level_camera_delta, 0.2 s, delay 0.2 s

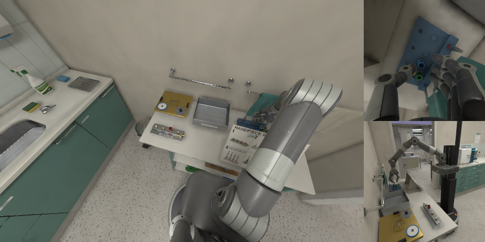R 587 767 512, -2 100 9, -12 -9 99, 35, tips 0 -30 176, 30 28 178, 0 28 178, -30 28 178. Base. Camera 903, 0 82 57, 100 0 0

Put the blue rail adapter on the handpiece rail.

R528539498501500499499t500500500i500500500m500500500r500500500 B500500500
